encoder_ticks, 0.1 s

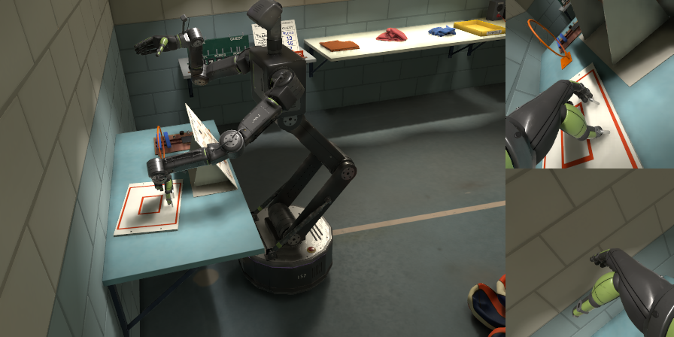R joints 66 34 -27 126 22 -91 112, 539 -158 1254, 74 62 -26, 67 -73 17, 96, tips 15 -12 123, 21 106 124, 4 106 125, -13 107 122, -28 104 102. L joints 58 20 -46 36 85 -84 -95, 566 192 740, 0 0 -100, 14 99 0, 63, tips 14 -9 125, 24 -88 125, 6 -85 125, -10 -41 64, -22 -40 58. Torso joints 380. Base. Camera 586 1723 1724, -21 -84 -51, -96 28 -6
2804,2434,1735,3483,2298,1012,3325,96,15,-12,123,21,106,124,4,106,125,-13,107,122,-28,104,102,2708,2275,1527,2458,3014,1088,964,63,14,-9,125,24,-88,125,6,-85,125,-10,-41,64,-22,-40,58,380,0,0,2048

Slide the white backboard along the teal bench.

2804,2434,1736,3484,2298,1012,3325,96,15,-12,123,21,106,124,4,106,125,-13,107,122,-28,104,102,2709,2273,1526,2454,3014,1085,958,75,15,3,124,24,-92,125,6,-92,125,-10,-41,66,-21,-40,59,380,0,0,2048
